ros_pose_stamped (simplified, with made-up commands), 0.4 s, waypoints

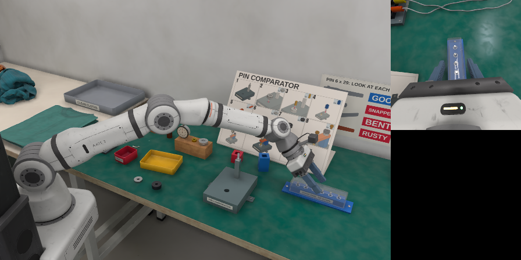R 262 -844 57, -24 -68 -69, -94 33 0, 55. Camera -673 -610 746, 86 16 -49, 18 -98 0
pose: {position: {x: 0.2620, y: -0.8441, z: 0.0571}, orientation: {x: 0.533, y: -0.750, z: 0.225, w: 0.321}}
gripper: {position: 0.0552}

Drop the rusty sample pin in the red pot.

pose: {position: {x: 0.2901, y: -0.8012, z: 0.1176}, orientation: {x: 0.512, y: -0.762, z: 0.216, w: 0.332}}
gripper: {position: 0.0252}
